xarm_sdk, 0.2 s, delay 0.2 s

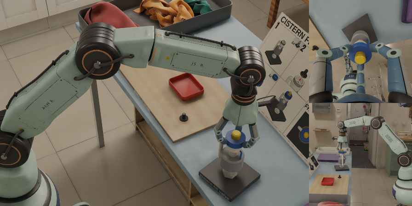R 526 -222 177, 1 1 -100, -66 -75 -1, 46, tips 0 -30 146, 26 14 146, -28 18 146. Base. Camera -10 -906 1131, 28 66 -70, 91 -40 -1
arm.set_servo_cartesian([525.9, -222.1, 176.9, -179.5, -0.1, -41.0])
arm.set_gripper_position(277)
arm.move_thumb(0.0, -30.4, 145.7)
arm.move_index(25.9, 14.4, 145.8)
arm.move_middle(-28.3, 17.6, 146.0)
base.move(0.0, 0.0, 0.0)

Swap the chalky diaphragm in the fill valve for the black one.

arm.set_servo_cartesian([524.7, -222.3, 177.9, -179.7, -0.4, 10.8])
arm.set_gripper_position(187)
arm.move_thumb(0.0, -2.2, 132.7)
arm.move_index(-7.8, -4.1, 125.0)
arm.move_middle(5.8, -4.4, 126.0)
base.move(0.0, -0.1, 0.0)
